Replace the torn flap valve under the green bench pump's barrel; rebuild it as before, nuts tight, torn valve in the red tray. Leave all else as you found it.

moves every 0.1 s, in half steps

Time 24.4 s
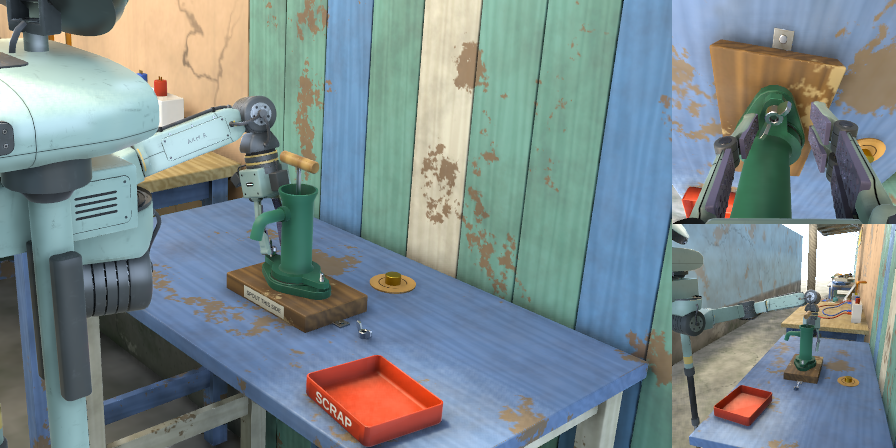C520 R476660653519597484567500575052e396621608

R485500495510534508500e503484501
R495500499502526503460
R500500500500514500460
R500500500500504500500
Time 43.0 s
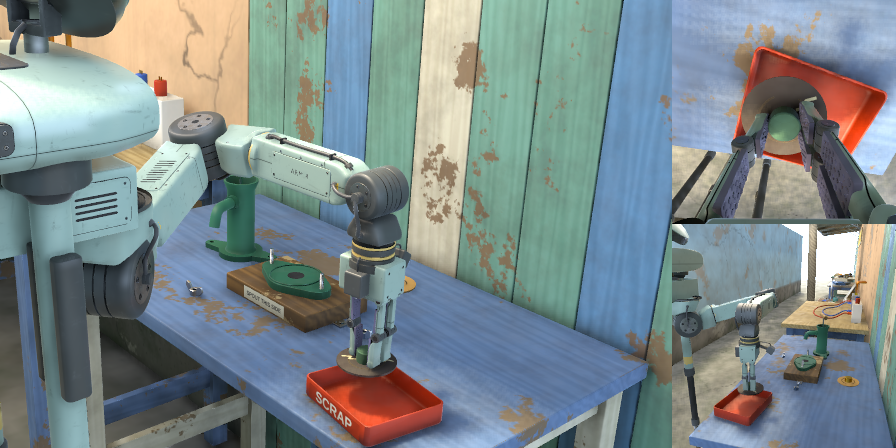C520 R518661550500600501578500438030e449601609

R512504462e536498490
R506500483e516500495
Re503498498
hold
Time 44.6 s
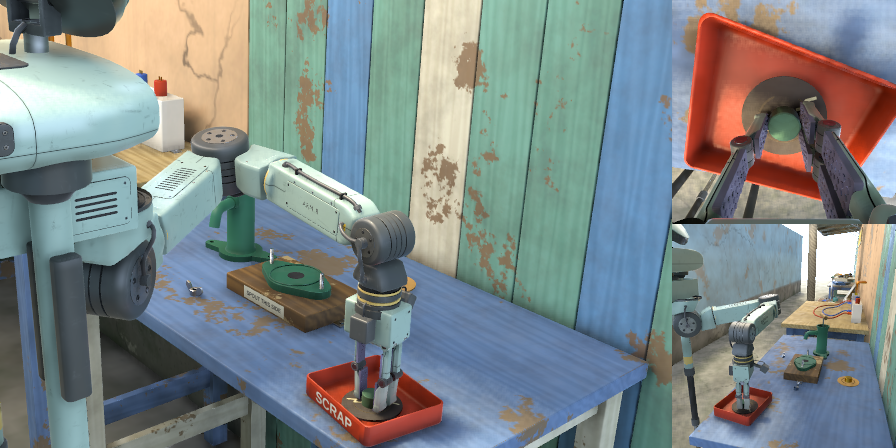C520 R520675545500600501579500438034e456607608

hold
hold
hold
hold
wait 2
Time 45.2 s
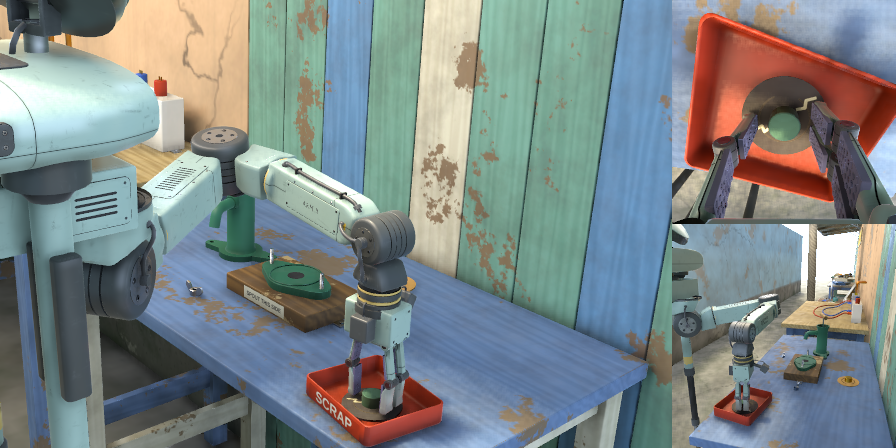C520 R520675545500600501579500438054e456607608

R500492500
R500480500
R501468509
R502460520
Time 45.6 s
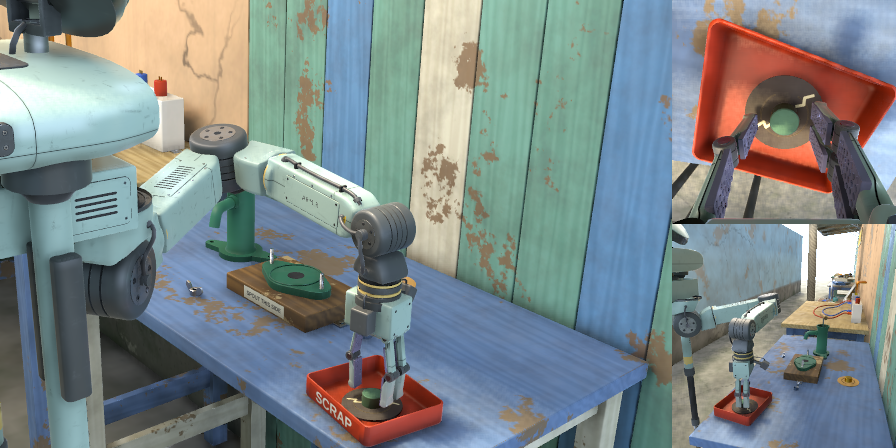C520 R520671546500600501579500438054e455605608

R505464544498498501500e469486507
R507476570e457490509
R509486590500498500500
R513492600
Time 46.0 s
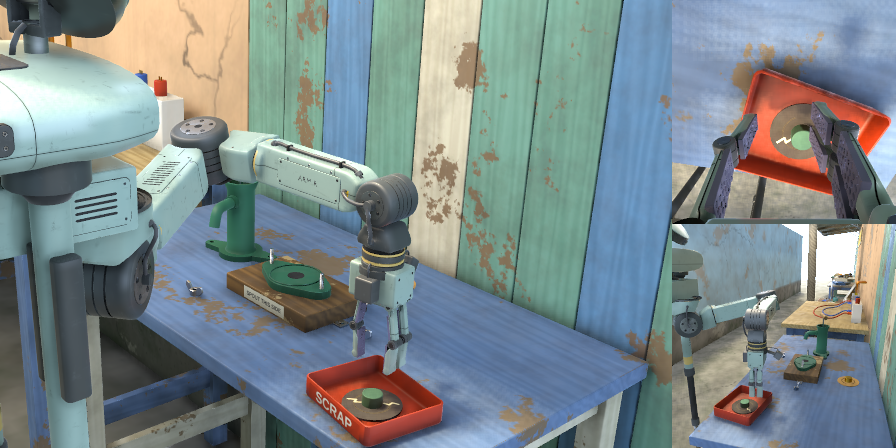C520 R522665560500600500579500439054e447604610

R513494604500498500500
R513494604502498499500e465502507
R512494602502498499500e474498504
R513494604e479500503
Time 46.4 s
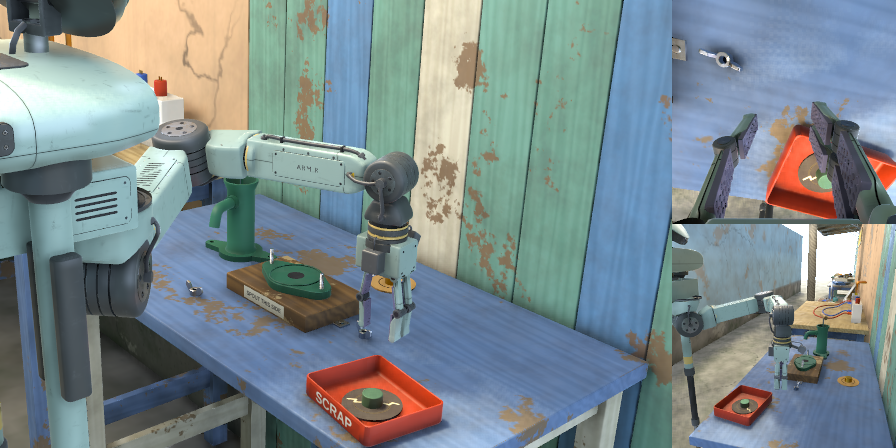C520 R525664583500600500580500440054e439606612

R512496602502498499500
R512496602502496499500
R513498600
R513500604503498501500e504504500
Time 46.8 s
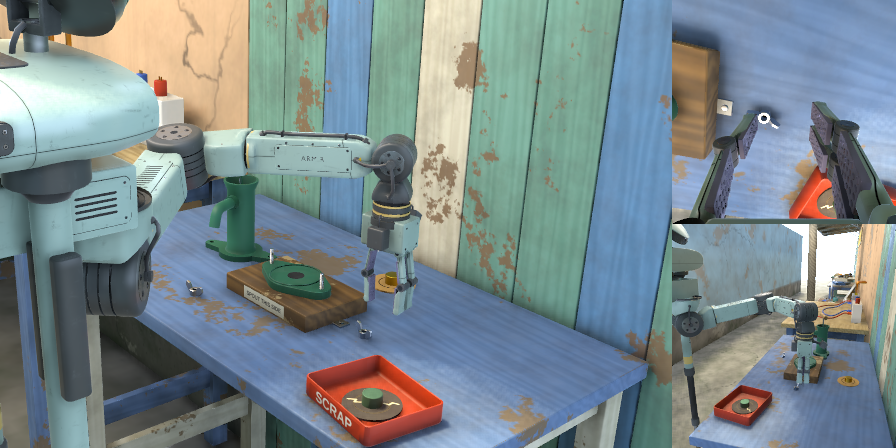C520 R527663606500600500581500442054e437608612

R512502602501498502500e515500498
R514500601502498499500e522504498
R513502604502498499500e524508497
R513504604502498499500e530510496
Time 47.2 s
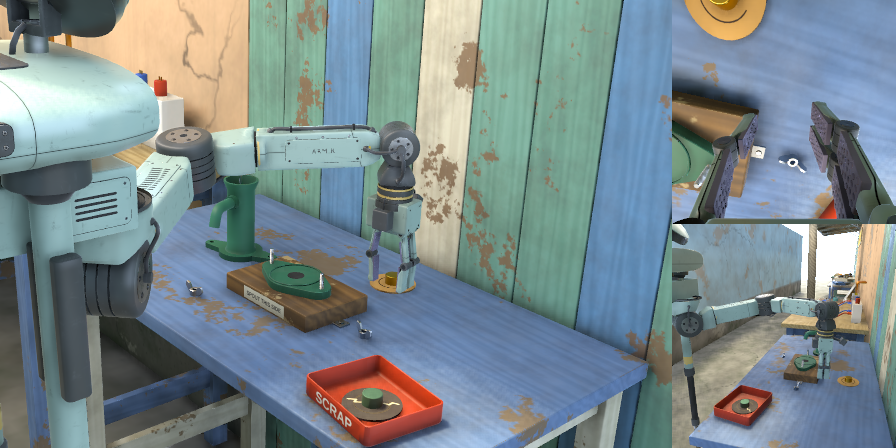C520 R530663628500600499582500443054e441609612

R513504604502498499500e541508494
R514502598502498499500e549504489
R514502598e561504485
R513502592504498500500
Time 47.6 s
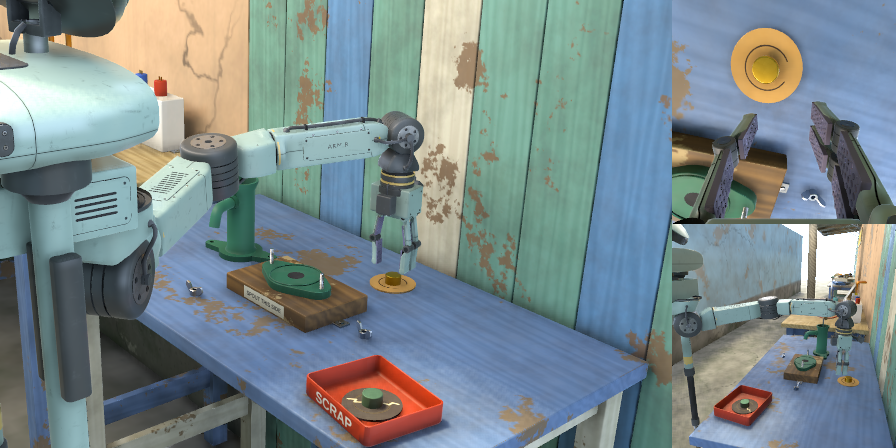C520 R532664651500600499583499444054e453611609

R510502568
R509500539502498499500
R506500518
hold
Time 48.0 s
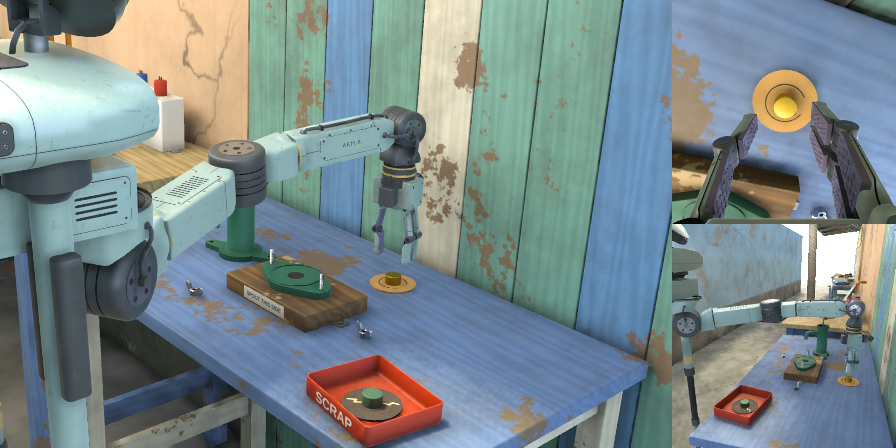C520 R534664661500600499584499445054e463612606

hold
hold
R503506501500500500494
R503514501
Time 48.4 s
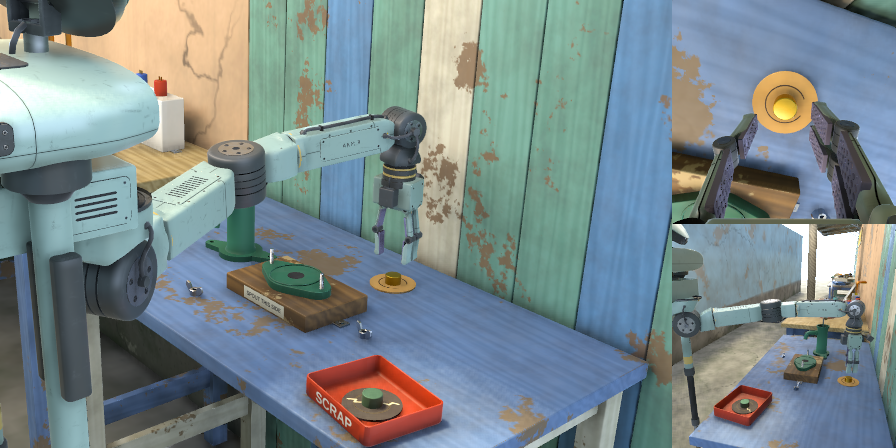C520 R534664661500600500584500445054e463612606

R502526499
R500536500503500501500
R500540500
R502540499
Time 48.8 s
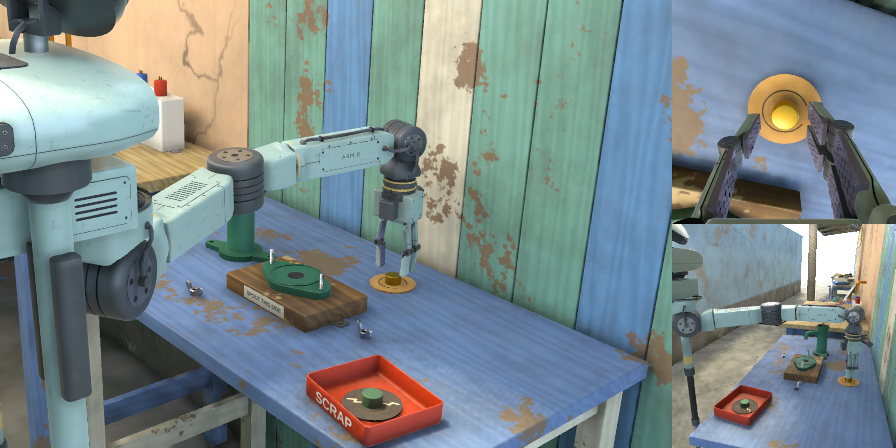C520 R534671661500600501584501445048e462616607

R502530499
R500518500
hold
R500502500
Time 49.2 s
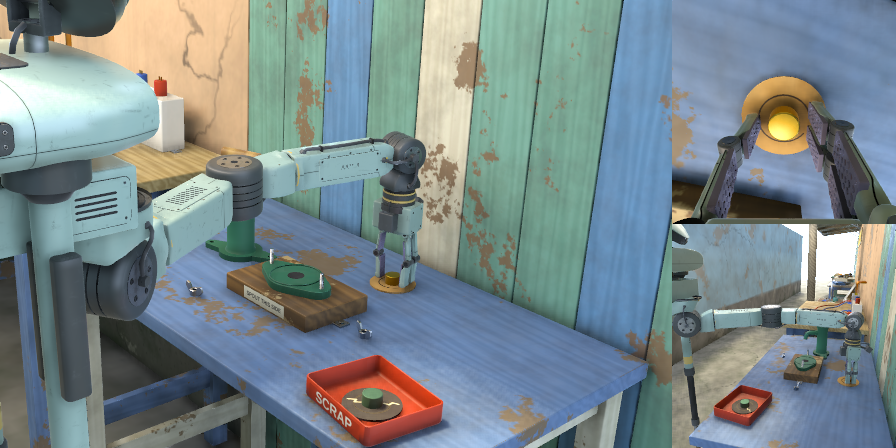C520 R534676661500600501584501445048e461618607

R501500502500500500460
R501500502500500500460
R500500500500500500460
R499500498500500500460
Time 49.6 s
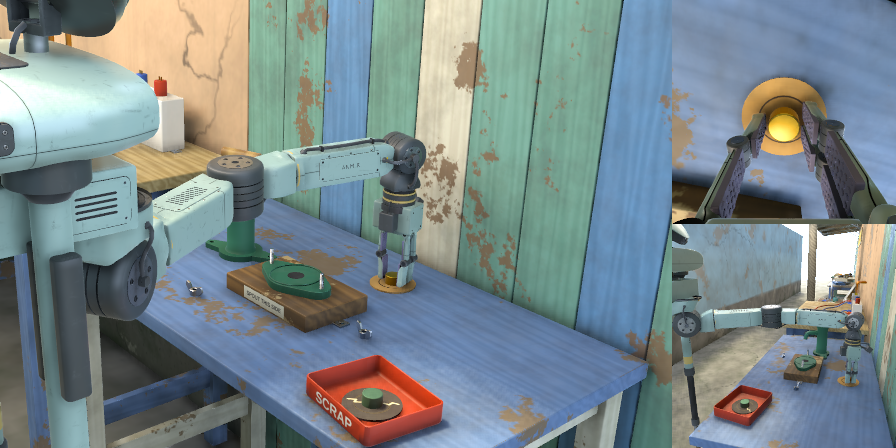C520 R534676661500600501584501445032e462618607

R500500500
hold
hold
hold
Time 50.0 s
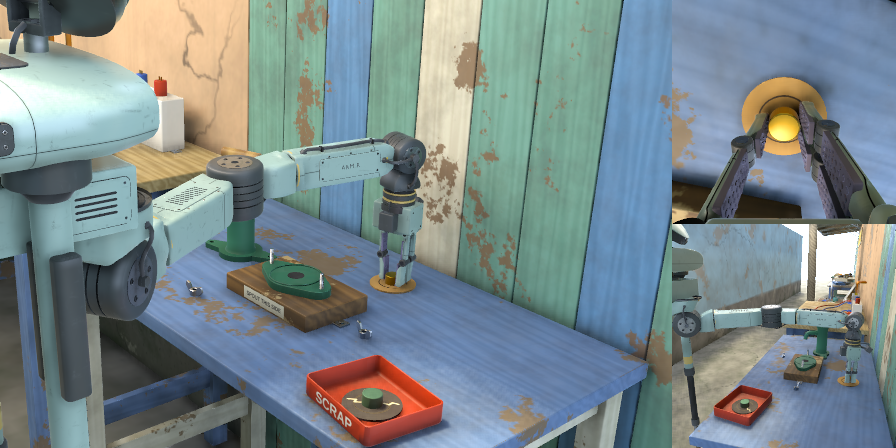C520 R534676661500600501584501445030e462618607

hold
hold
R500490500
R499478498
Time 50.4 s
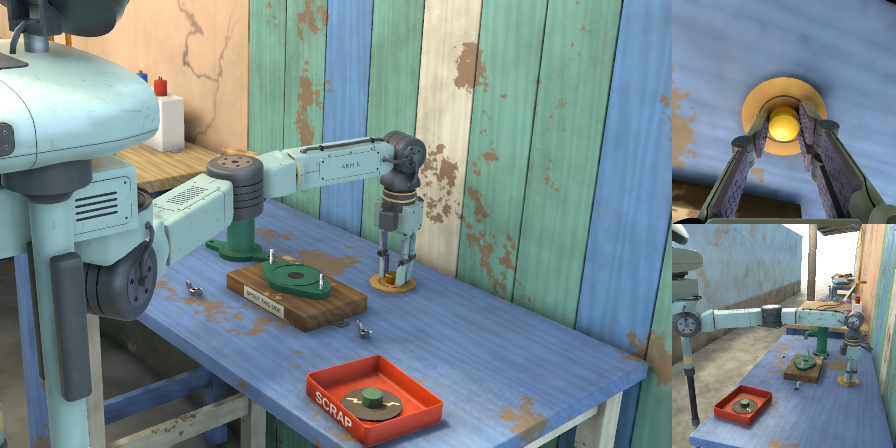C520 R534675661500600501584501445030e462618607

R493458497500492500500e491472501
R483442491500482500500
R465432484500466500500
R448434475499448498500
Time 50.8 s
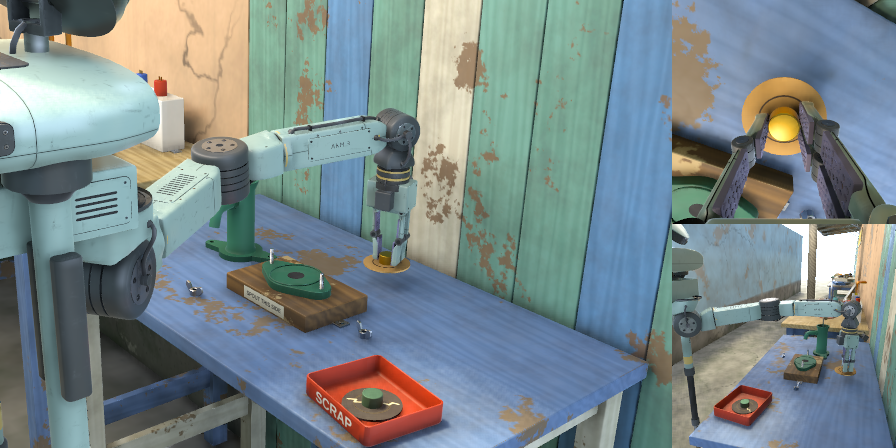C520 R529663659500600502593501463030e455611609

R436438471499434498500e412462517
R431442466497428499500e413460510
R425456463497428499500e408466506
R421472461498428501500e406476502
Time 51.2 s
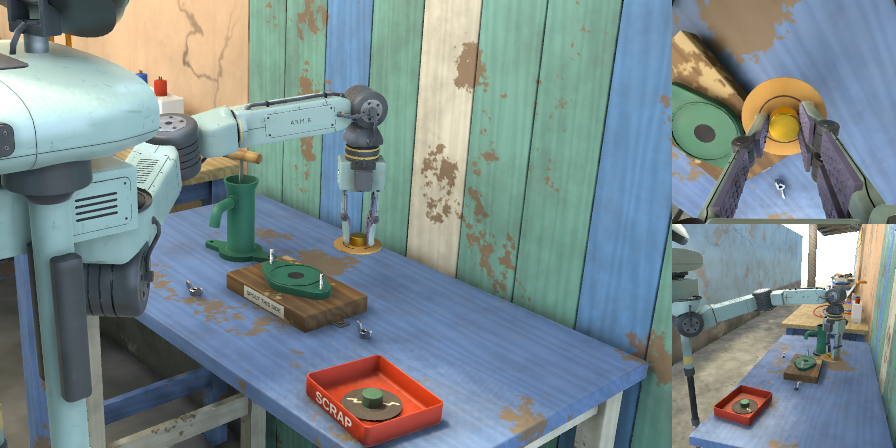C520 R513652651500600502599499516030e434603612

R415486460498426501500e403484497
R414496458497426499500e402484491
R415500460497428499500e406486486
R419502462497432499500e413488482
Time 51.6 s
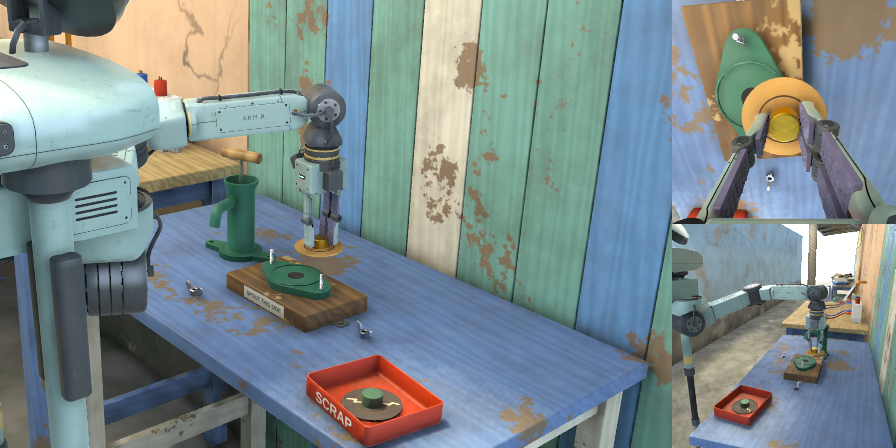C520 R495651642500600502576499565030e413600610

R438516470497448499500e435496485
R457528479498464501500
R480528491498482501500
R493522497
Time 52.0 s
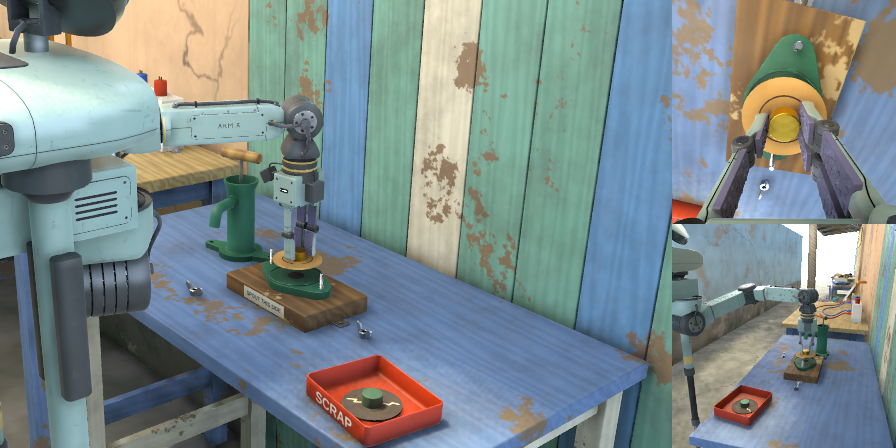C520 R487657639500600501560499580030e402600607

hold
R500502500
hold
hold
R500504500
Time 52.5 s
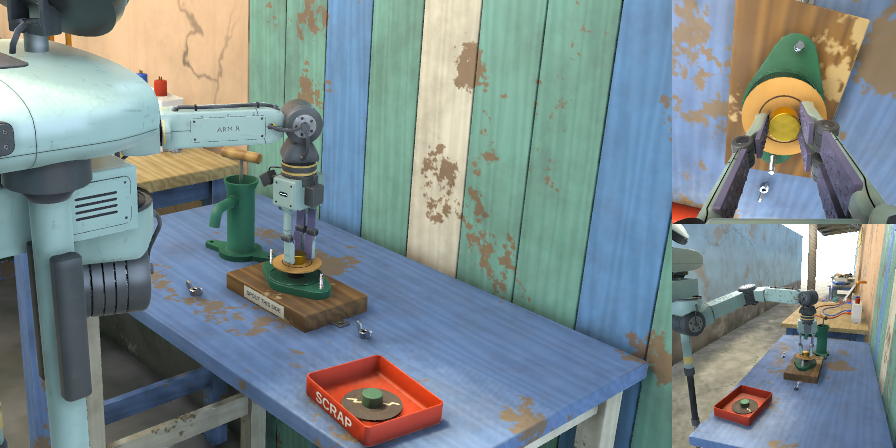C520 R487658639500600501560499580030e402601608

R500512500
R498520501
R498524501
R498520501
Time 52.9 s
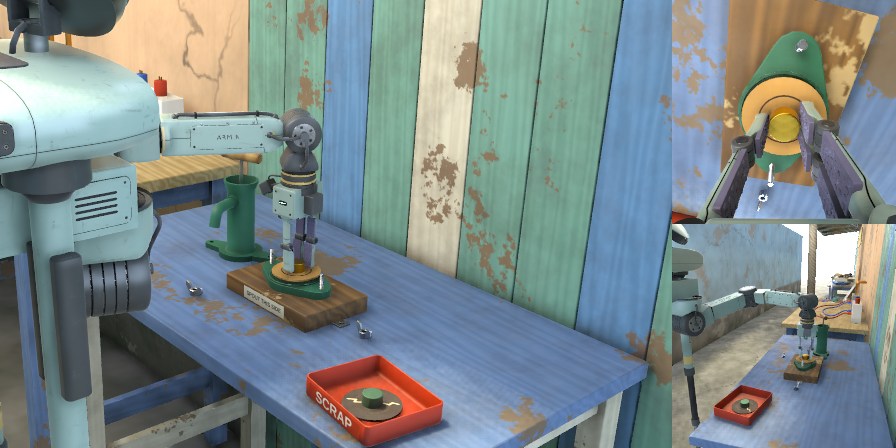C520 R487663639500600501560500580030e401604608

R500514500e500500500
hold
hold
hold
R500502500500498500523
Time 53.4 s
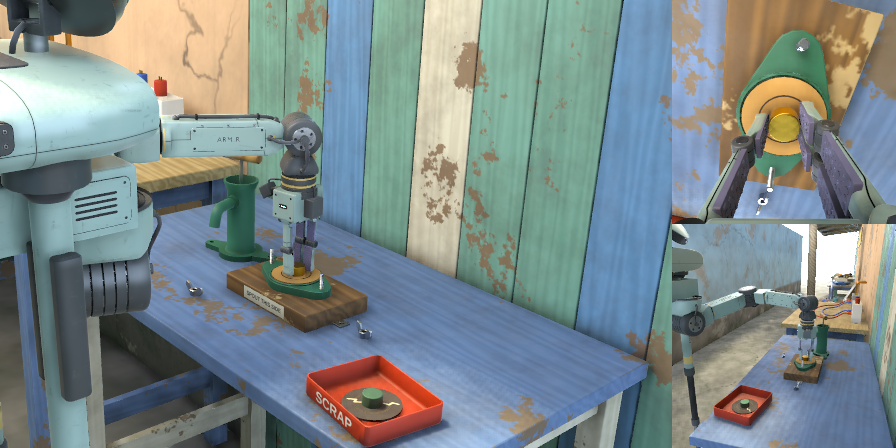C520 R487664639500600500560500580030e402604608

hold
hold
hold
hold
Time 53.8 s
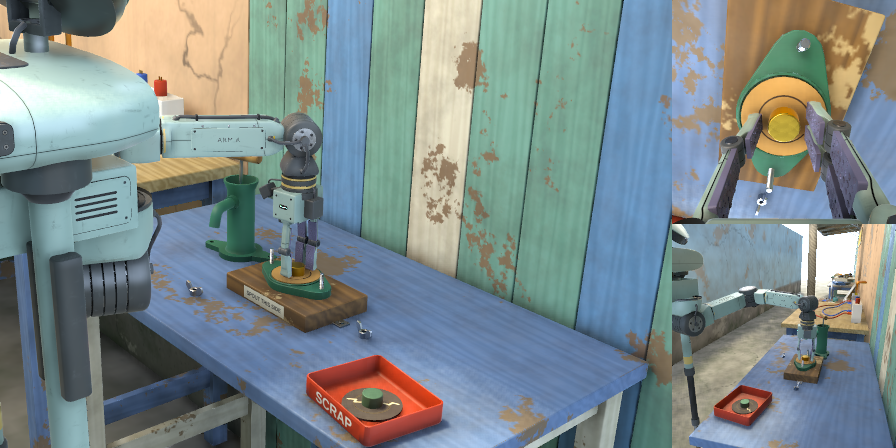C520 R487664639500600500559500581049e402604608

hold
hold
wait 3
R500490500
R500478500500502500500
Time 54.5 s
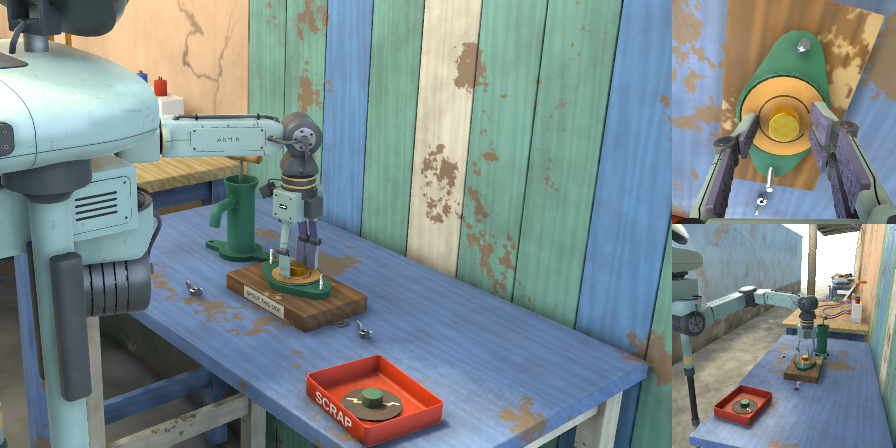C520 R487663639500600500559500581053e402603608

R496460500503504501500
R489446504504510502540
R474446511510526508500e492462486
R459452517515540514500
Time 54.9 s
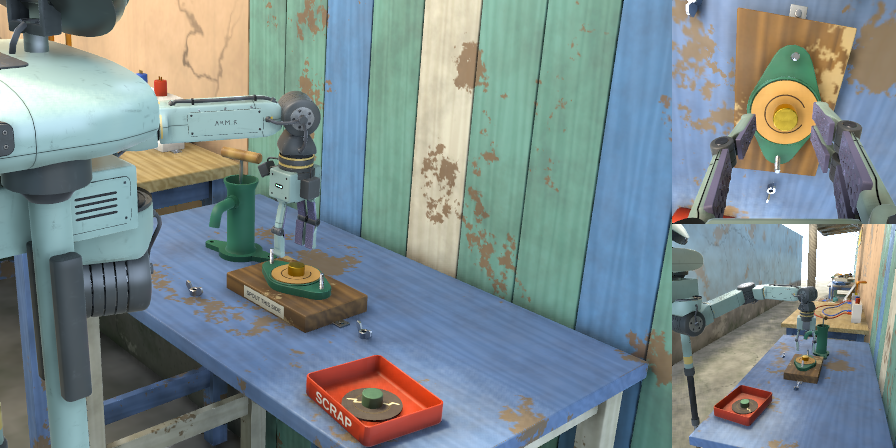C520 R484653640497600505568498574061e400598606

R446462523519550517500
R442466528524558516500
R442468532525562515500e449476470
R448468533529562513500e442480465
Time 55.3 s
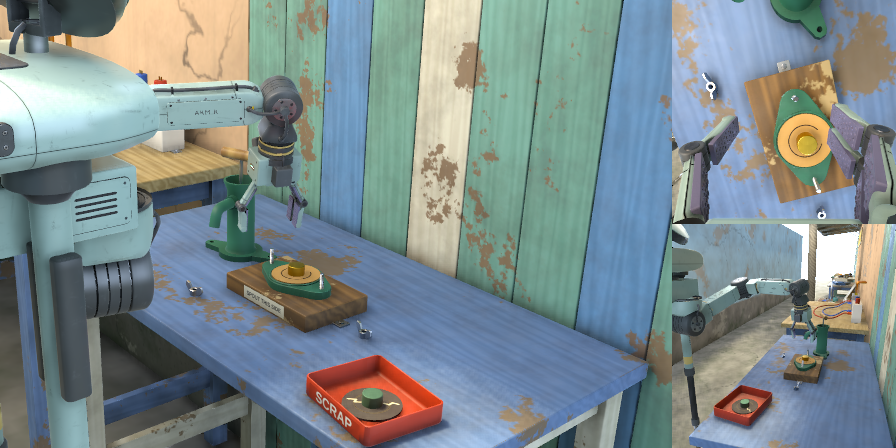C520 R472645646492597524592498540093e392592601

R453466535531562509500e433492461
R456466536529562506500e426508458
R459466536529562501500e419522453
R461468537531560498500e416536450
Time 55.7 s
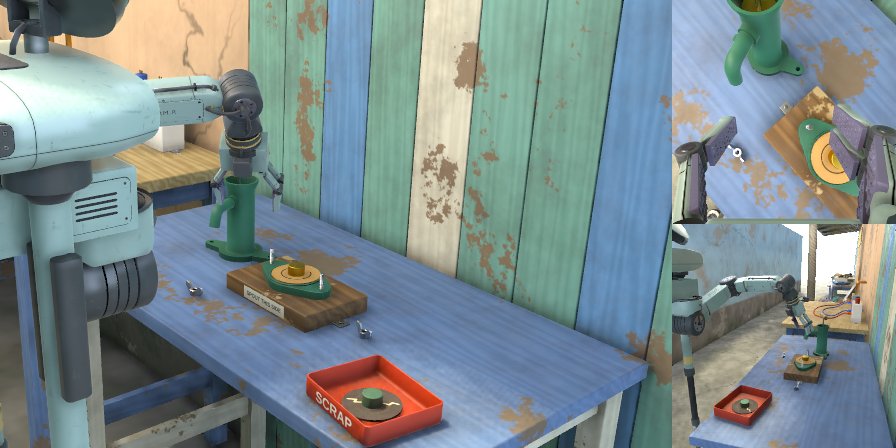C520 R462637653505588547600499492093e375594591

R459474536530552496500e418550449
R446480539529546494500e421562445
R434488542527534491500e425568440
R433494540524522490500e438566444
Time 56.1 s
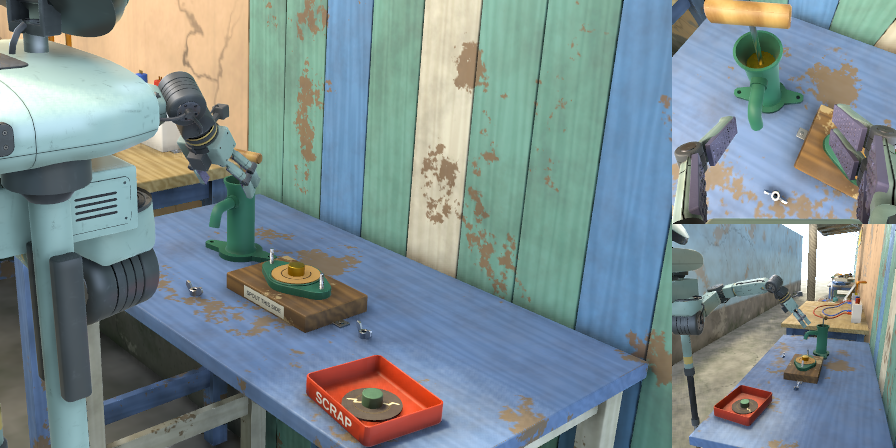C520 R450633662527576560591500459093e358606580

R446500530519512493500e458552457
R465500519513506495500e474538471
R485500509e487520487
Re498502497
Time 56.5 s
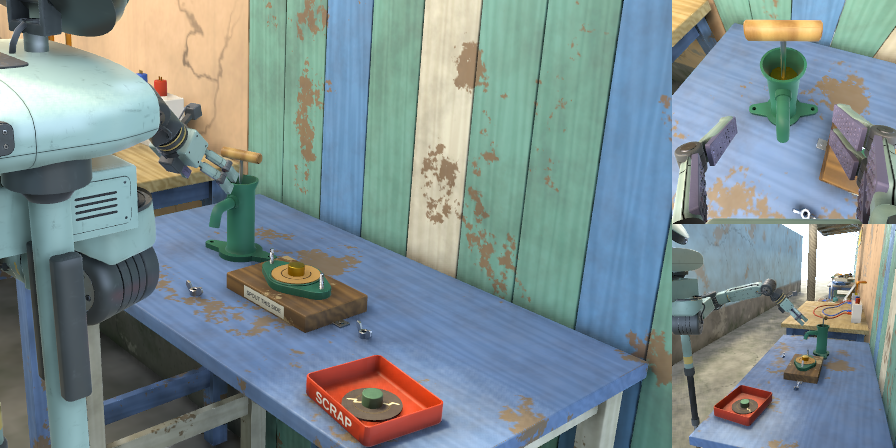C520 R442632666534568565588500453093e352615573

R500502500500500500500
hold
R501500502
R505506509
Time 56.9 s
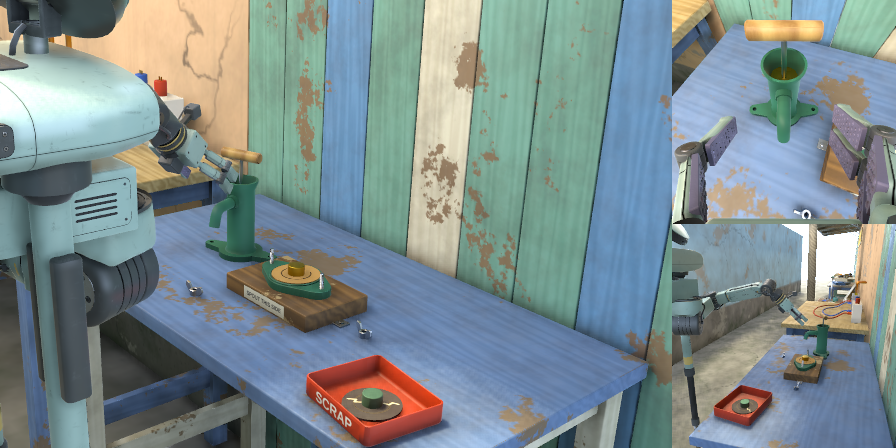C520 R442633667534568565588500453093e352614573

R510516517
R517528532
R523538547
R530546554
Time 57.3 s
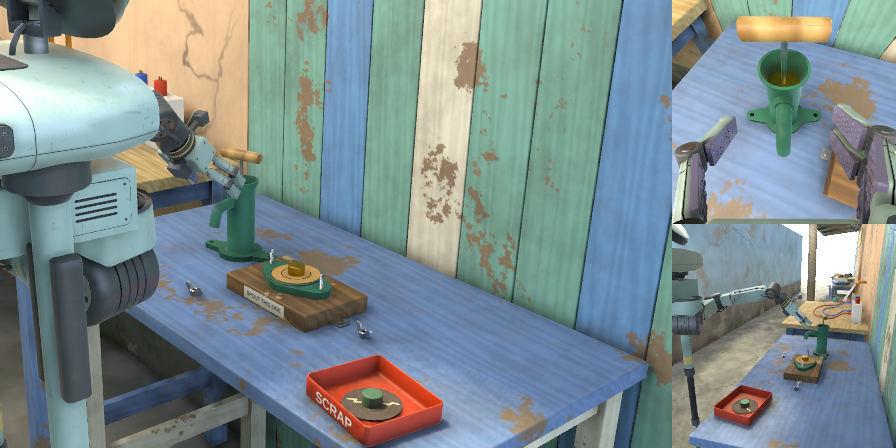C520 R445638674534568565588500453093e356617578

R532548558502502499500
R529546557509502495500e526534531
R528544555515500491494
R526536547520498490500
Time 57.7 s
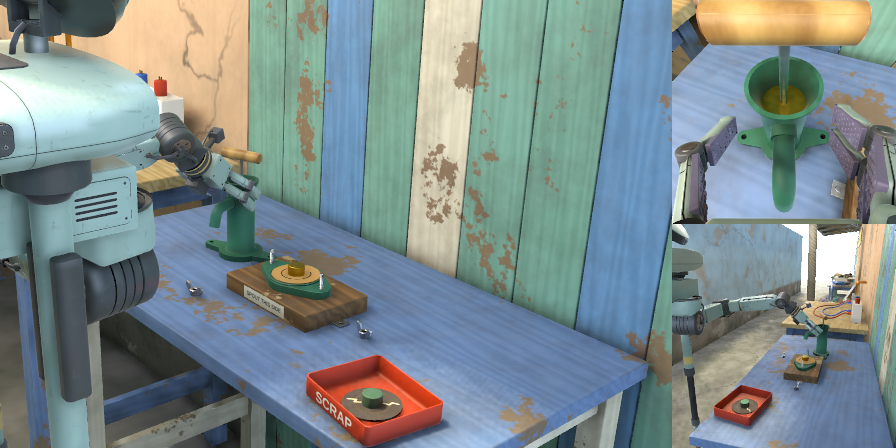C520 R452649686537563568588500452092e362625586

R521528539520500490500
R514518524515500491500
R506508515509500495500
hold
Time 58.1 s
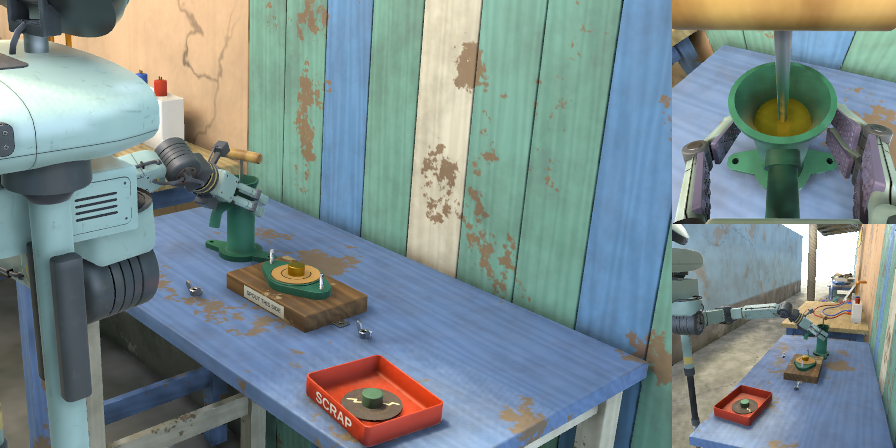C520 R455653692540554574588500453087e364633587

R501500502502500499500
R500502500502500499460
R500500500500500500460
R500500500500500500460
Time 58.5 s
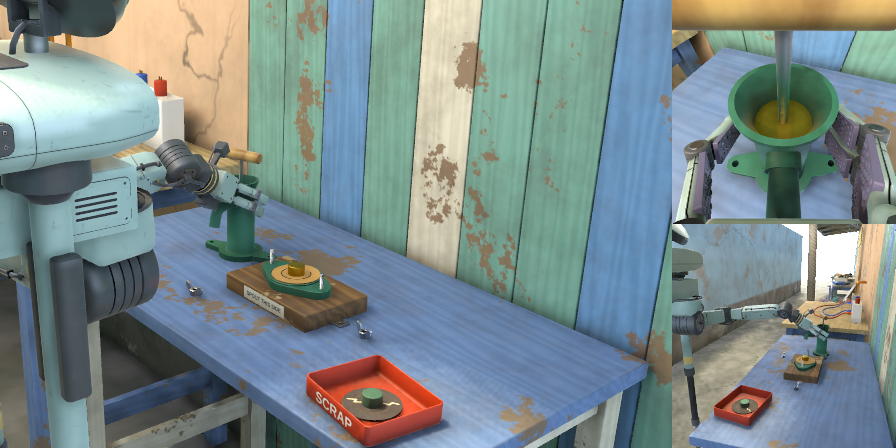C520 R455653692540553575588500452082e364634587

R500500500500500500460
R499500498500500500460
R500500500500500500460
R500500500500500500460
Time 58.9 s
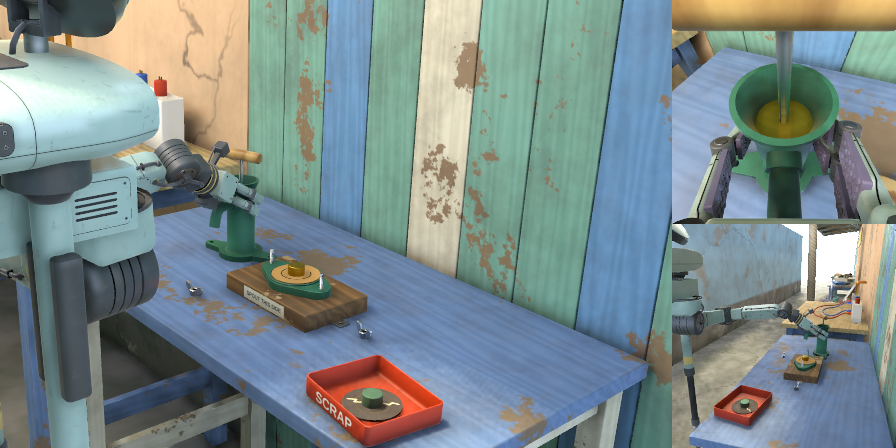C520 R455653692540553575588500452057e364634587

R500500500500500500490
R500500500500500500490
R500500500500500500490
hold
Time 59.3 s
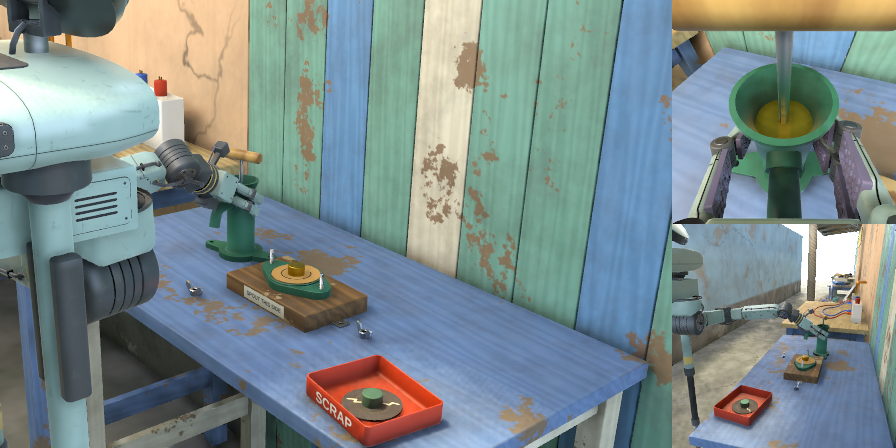C520 R455653692540553575588500452057e364634587

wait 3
R500490500
R500478500
R502452496
R506422490
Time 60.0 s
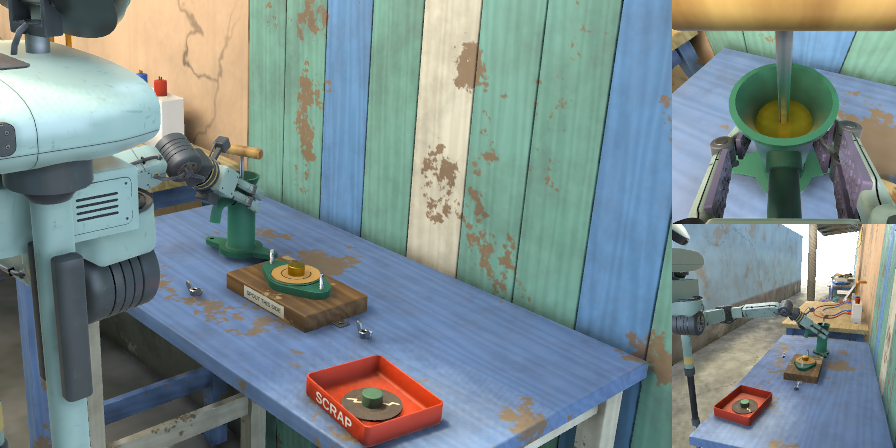C520 R456649692540554574588500453057e364632588

R510402478
R515400466
R523410453502502499500e495452496
R532426441502508499500e493460492
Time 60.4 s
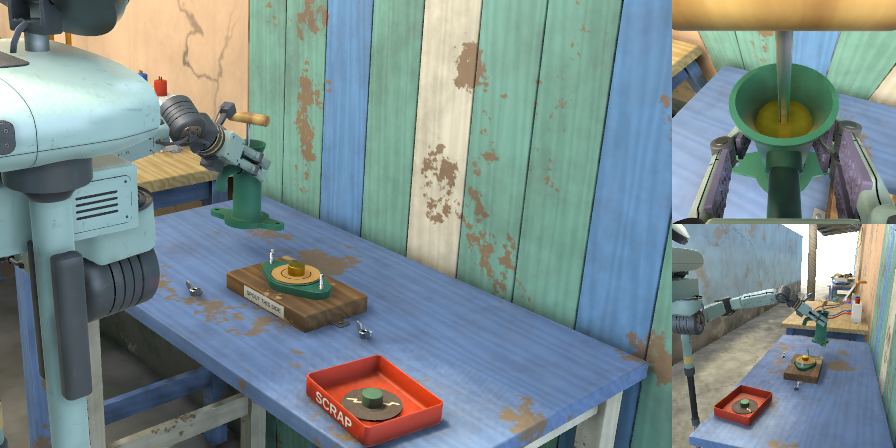C520 R460630684541554574587500451057e364621588

R539456428502514499500e492482491
R543476421502518499500e487494487
R548486413502520499500e487496487
R550488412502522499500e492498491
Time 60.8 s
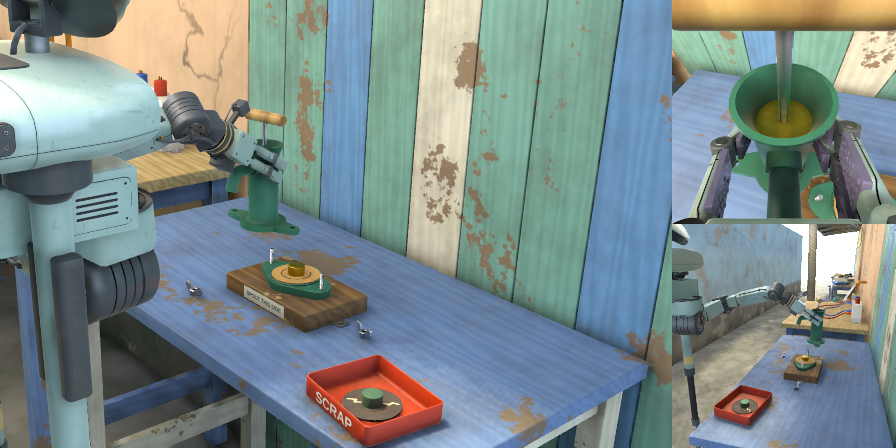C520 R470627667551554568580500440057e362618586

R551490409502524499500e493502492
R547490411502522499500e494502494
R545492415502520499500e498496497
R542494422500516500500e501498502
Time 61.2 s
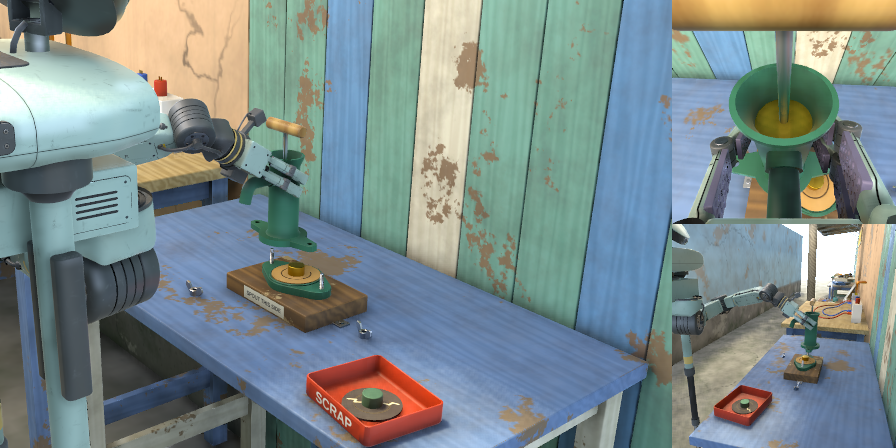C520 R481627648561553559570500428057e361618584

R536500435500512500500e506502506
R528502449e507502508
R517500466e503500505
R508498479499502498500e500496500
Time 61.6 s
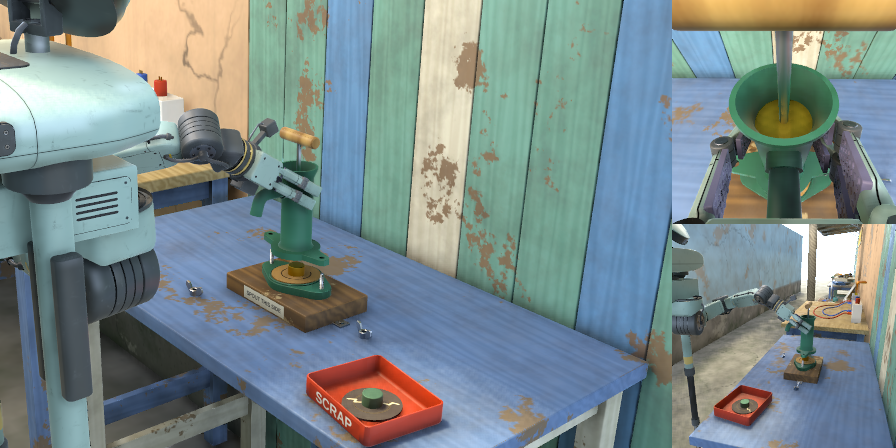C520 R486629639563553557567500426057e362619586

R501496490e499498498
R497494495500500500500e499496498
Re499494498
R498492497
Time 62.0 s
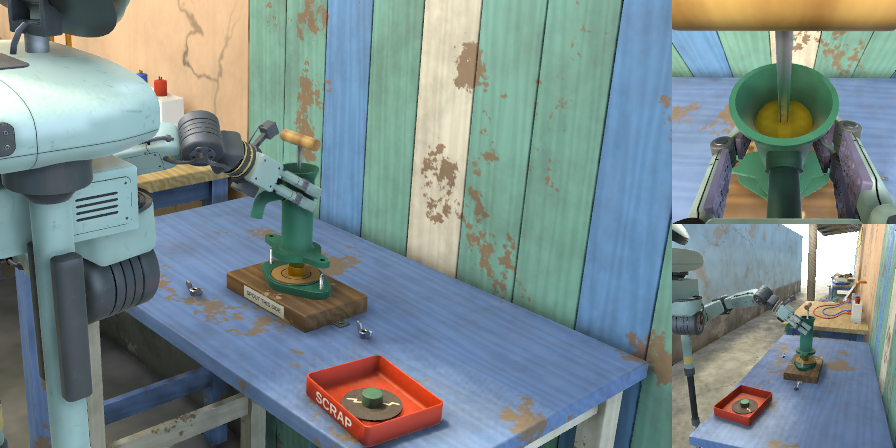C520 R487629638563553556567500425057e362619586

hold
R499492498
R498496497
R498502497
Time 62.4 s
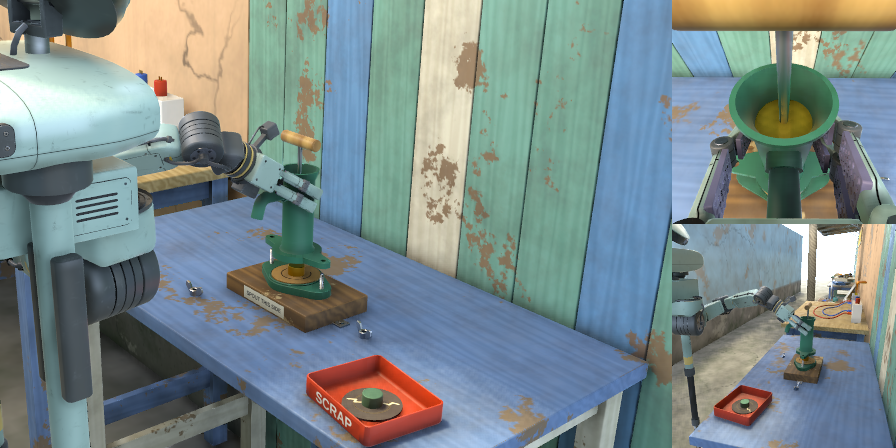C520 R487630638563553556567500425057e362619586

R496504498
R497506499
R498506497
R498506497
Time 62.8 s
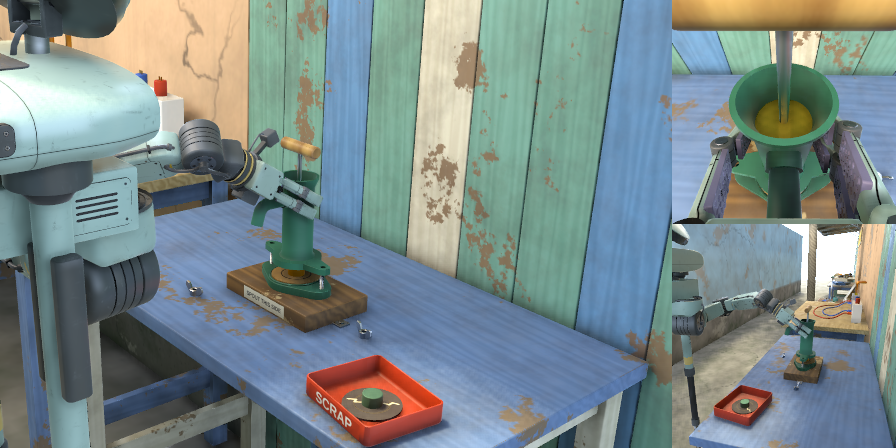C520 R487633638563553556567500425057e362621586

R496502498
R496496498
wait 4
R498490497
hold
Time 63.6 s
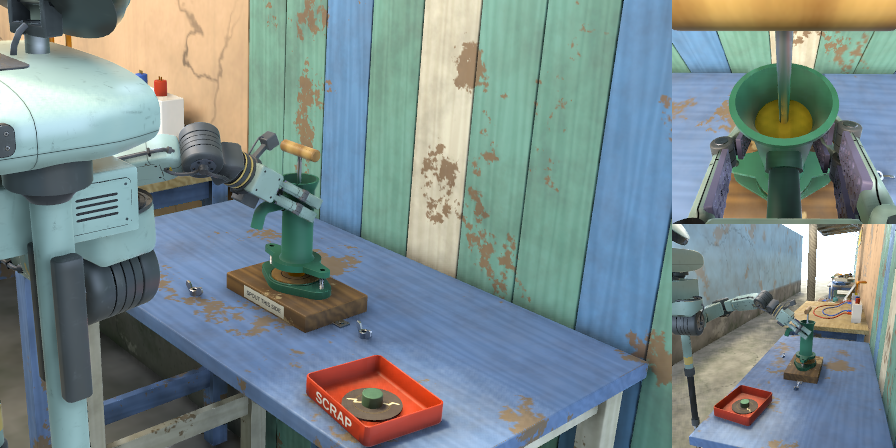C520 R487634638563553556567500425057e362622586

R495490496
hold
hold
R498496497
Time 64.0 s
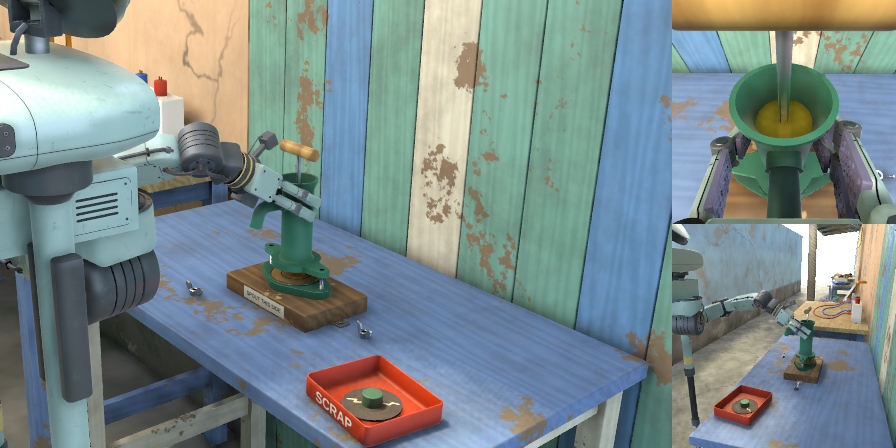C520 R487634638563553556567500425057e361622586

R498502497
R498510497
R498512497
R498510497
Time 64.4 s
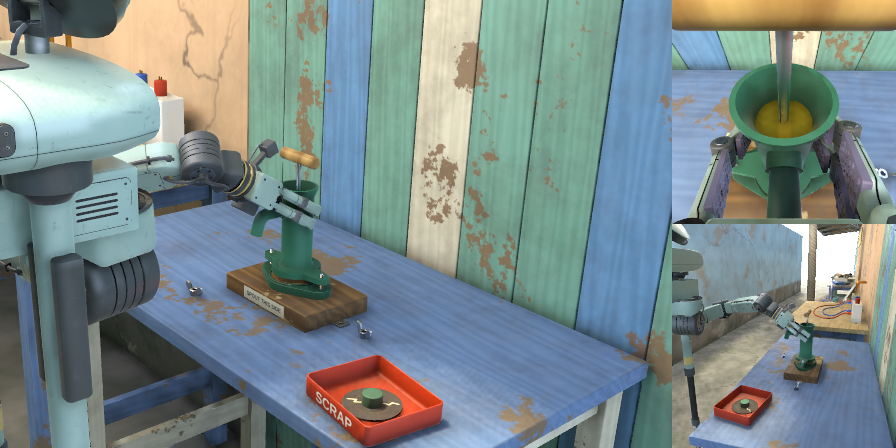C520 R487638638563553557567500425057e361625585

R496504498
R496498498
hold
hold
R499496498500500500536
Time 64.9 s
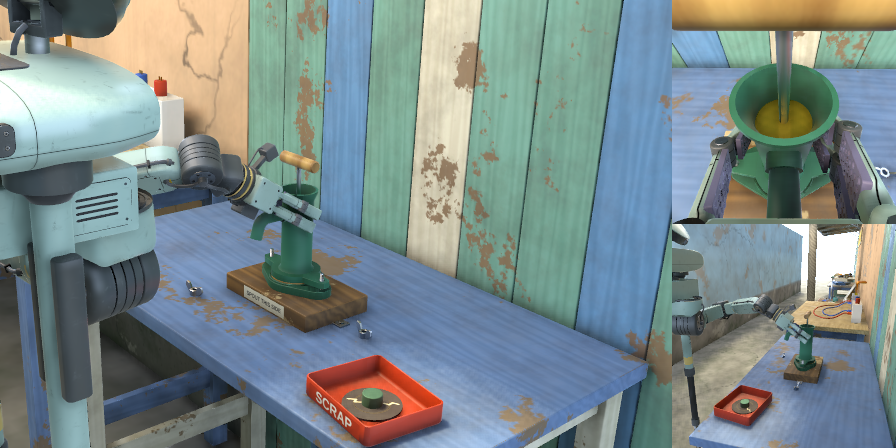C520 R487639638563553556567500425057e361626585

hold
R499494498
R499492498
hold
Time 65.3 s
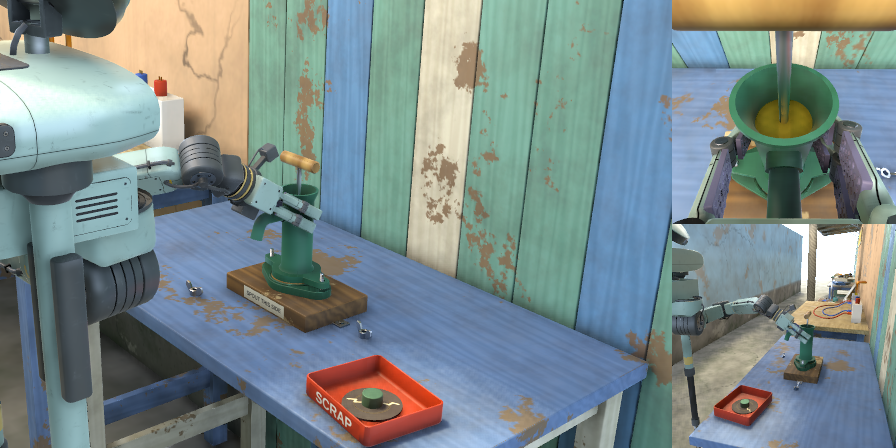C520 R487639638563553557566500425058e361626585

R496490498
R490500492496500505500
R482498485492500510500
R466480471484500516500
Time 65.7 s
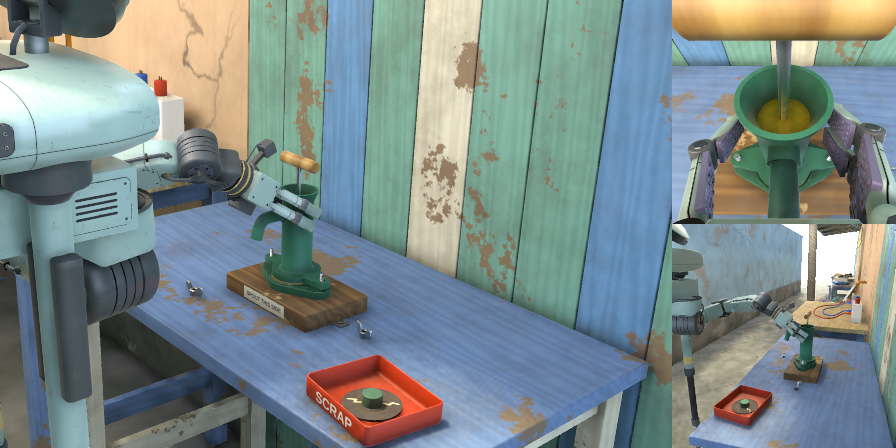C520 R485638637562556555567500425086e360622584

R453464460476500526500
R446454456471500534500e500394481
R441452460468498536500
R434458483468494533500
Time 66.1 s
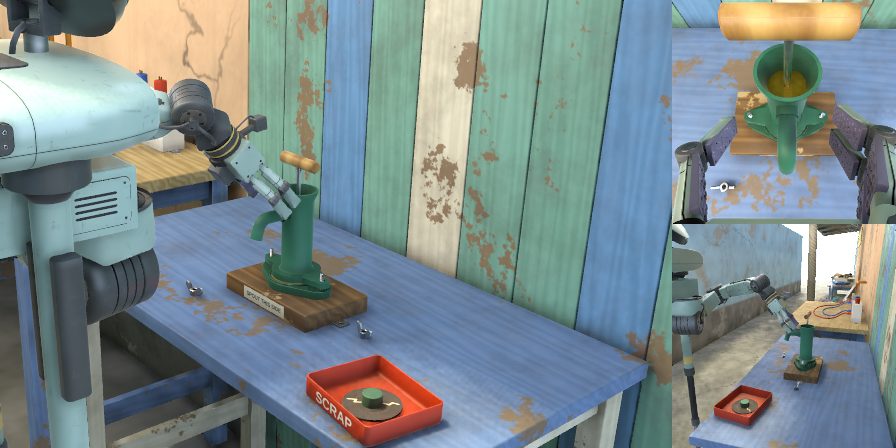C520 R473628628546578542567500426093e360603580

R432470510472490528500
R434488534474480523500e515456498
R437510547476468519460e518458499
R450532537477454516460e519480512
